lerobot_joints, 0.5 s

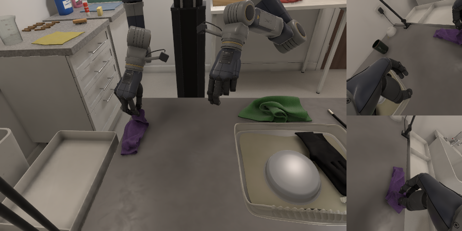R joints -10 9 -6 107 -18 -88 33, 456 -150 826, -6 3 -100, 94 -35 -7, 0, tips 16 41 124, 25 56 125, 3 52 124, -10 43 56, -22 42 51. L joints 51 43 -79 112 31 -79 25, 469 119 892, 0 0 -100, -94 34 0, 36, tips 15 -22 124, 24 -72 125, 6 -72 126, -10 -41 66, -21 -39 59. Torso joints 571. Base. Camera 1062 78 1267, -79 -14 -60, -11 99 -8
{"right_j1.pos": -10.4, "right_j2.pos": 8.9, "right_j3.pos": -6.3, "right_j4.pos": 107.0, "right_j5.pos": -18.3, "right_j6.pos": -88.4, "right_j7.pos": 33.3, "right_grip.pos": 0, "right_thumb_x.pos": 16.4, "right_thumb_y.pos": 40.8, "right_thumb_z.pos": 124.5, "right_index_x.pos": 24.6, "right_index_y.pos": 55.8, "right_index_z.pos": 124.8, "right_middle_x.pos": 3.1, "right_middle_y.pos": 52.5, "right_middle_z.pos": 124.1, "right_ring_x.pos": -10.4, "right_ring_y.pos": 43.2, "right_ring_z.pos": 55.6, "right_little_x.pos": -22.1, "right_little_y.pos": 42.0, "right_little_z.pos": 50.7, "left_j1.pos": 51.2, "left_j2.pos": 43.4, "left_j3.pos": -79.3, "left_j4.pos": 112.0, "left_j5.pos": 31.1, "left_j6.pos": -79.4, "left_j7.pos": 25.2, "left_grip.pos": 37, "left_thumb_x.pos": 15.0, "left_thumb_y.pos": -21.6, "left_thumb_z.pos": 124.1, "left_index_x.pos": 24.1, "left_index_y.pos": -72.3, "left_index_z.pos": 125.5, "left_middle_x.pos": 6.4, "left_middle_y.pos": -72.1, "left_middle_z.pos": 125.6, "left_ring_x.pos": -9.9, "left_ring_y.pos": -40.7, "left_ring_z.pos": 65.7, "left_little_x.pos": -21.4, "left_little_y.pos": -39.4, "left_little_z.pos": 59.3, "t1.pos": 571.1, "forward.pos": 0.0, "left.pos": 0.0, "turn_left.pos": 0.0}

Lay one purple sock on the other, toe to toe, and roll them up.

{"right_j1.pos": -4.9, "right_j2.pos": 14.3, "right_j3.pos": -3.3, "right_j4.pos": 96.4, "right_j5.pos": -5.5, "right_j6.pos": -82.1, "right_j7.pos": 12.5, "right_grip.pos": 0, "right_thumb_x.pos": 20.4, "right_thumb_y.pos": 76.3, "right_thumb_z.pos": 105.0, "right_index_x.pos": 20.5, "right_index_y.pos": 40.2, "right_index_z.pos": 118.0, "right_middle_x.pos": 5.3, "right_middle_y.pos": 38.0, "right_middle_z.pos": 115.9, "right_ring_x.pos": -10.6, "right_ring_y.pos": 43.5, "right_ring_z.pos": 55.5, "right_little_x.pos": -21.4, "right_little_y.pos": 41.2, "right_little_z.pos": 51.5, "left_j1.pos": 51.3, "left_j2.pos": 43.3, "left_j3.pos": -79.4, "left_j4.pos": 112.1, "left_j5.pos": 31.1, "left_j6.pos": -79.5, "left_j7.pos": 25.2, "left_grip.pos": 37, "left_thumb_x.pos": 15.2, "left_thumb_y.pos": -22.3, "left_thumb_z.pos": 124.1, "left_index_x.pos": 24.1, "left_index_y.pos": -72.4, "left_index_z.pos": 125.5, "left_middle_x.pos": 6.3, "left_middle_y.pos": -71.4, "left_middle_z.pos": 125.4, "left_ring_x.pos": -9.9, "left_ring_y.pos": -40.7, "left_ring_z.pos": 65.8, "left_little_x.pos": -20.8, "left_little_y.pos": -39.5, "left_little_z.pos": 58.6, "t1.pos": 571.2, "forward.pos": 0.1, "left.pos": 0.0, "turn_left.pos": 0.0}
